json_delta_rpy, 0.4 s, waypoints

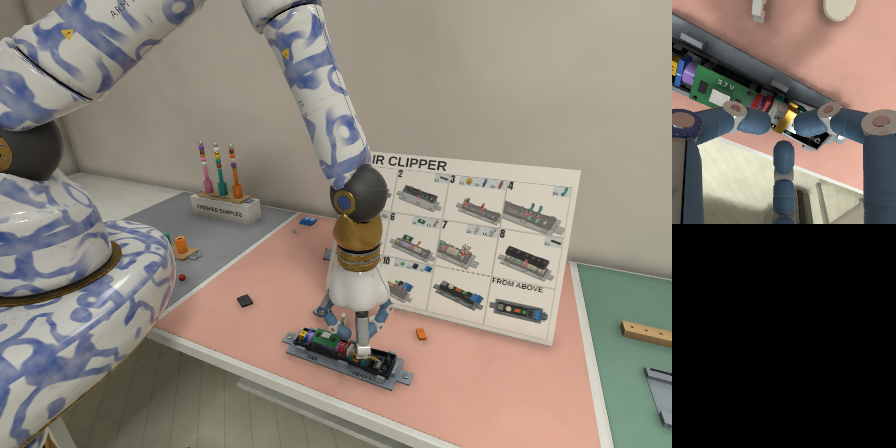R 264 -350 43, 1 0 -100, -1 -100 0, 21, tips 0 -20 133, 15 9 132, -16 9 132. Base. Camera -148 -520 467, 81 40 -44, 43 -90 -2

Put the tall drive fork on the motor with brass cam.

{"arm": {"position": {"x": 24.1, "y": 16.1, "z": 12.3}, "rotation": {"roll": -0.1, "pitch": 0.0, "yaw": 27.6}, "grip": 0.21, "thumb": {"thumb_x": 0.0, "thumb_y": -2.8, "thumb_z": 0.1}, "index": {"index_x": 4.5, "index_y": 2.7, "index_z": 0.6}, "middle": {"middle_x": -3.9, "middle_y": 2.8, "middle_z": 0.6}}, "base": {"forward": 0.0, "left": -0.1, "turn_left": 0.0}}
